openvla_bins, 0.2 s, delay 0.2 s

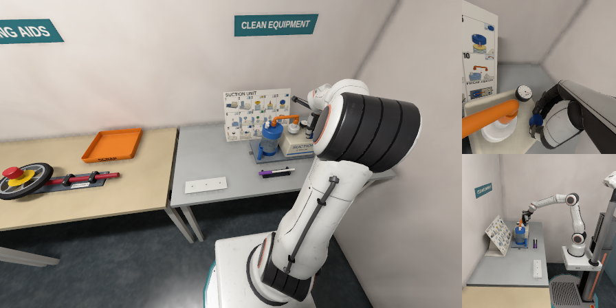R 431 -109 829, 1 66 75, 78 -47 41, 23, tips 22 46 176, 33 89 177, 8 90 176, -15 61 79, -31 59 72. Base. Camera 691, 0 -68 -74

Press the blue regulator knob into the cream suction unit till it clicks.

128 129 128 128 128 128 15 128 128 128 128 128 128 128 128 128 128 128 128 128 128 128 128 128 128
